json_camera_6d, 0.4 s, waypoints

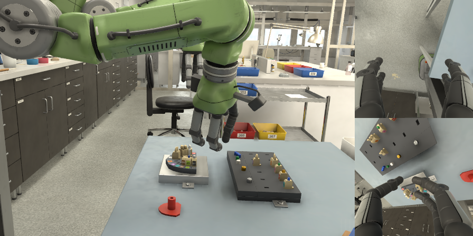R 69 47 684, -4 82 57, -54 46 -70, 17, tips 18 -29 147, 18 4 144, -18 8 146, -18 -99 132. L 46 -120 1099, -2 97 24, 9 24 -97, 126, tips 18 74 147, 18 -74 147, -18 -74 147, -18 74 147. Base. Camera 298, 2 -97 -24
{"right": {"position": [0.069, 0.047, 0.684], "rotation": [0.840, 0.334, -0.427, -0.541, 0.465, -0.701], "gripper": 0.017, "thumb": [0.018, -0.029, 0.147], "index": [0.018, 0.004, 0.144], "middle": [-0.018, 0.008, 0.146], "ring": [-0.018, -0.099, 0.132]}, "left": {"position": [0.046, -0.120, 1.099], "rotation": [0.996, 0.002, 0.091, 0.088, 0.237, -0.967], "gripper": 0.126, "thumb": [0.018, 0.074, 0.147], "index": [0.018, -0.074, 0.147], "middle": [-0.018, -0.074, 0.147], "ring": [-0.018, 0.074, 0.147]}, "base": [0.000, 0.000, 0.000]}

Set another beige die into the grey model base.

{"right": {"position": [0.129, 0.053, 0.668], "rotation": [0.538, 0.406, -0.739, -0.839, 0.346, -0.420], "gripper": 0.017, "thumb": [0.018, -0.029, 0.147], "index": [0.018, 0.003, 0.144], "middle": [-0.018, 0.008, 0.146], "ring": [-0.018, -0.099, 0.132]}, "left": {"position": [0.046, -0.120, 1.099], "rotation": [0.996, 0.001, 0.091, 0.088, 0.237, -0.967], "gripper": 0.126, "thumb": [0.018, 0.074, 0.147], "index": [0.018, -0.074, 0.147], "middle": [-0.018, -0.074, 0.147], "ring": [-0.018, 0.074, 0.147]}, "base": [0.000, 0.000, 0.000]}
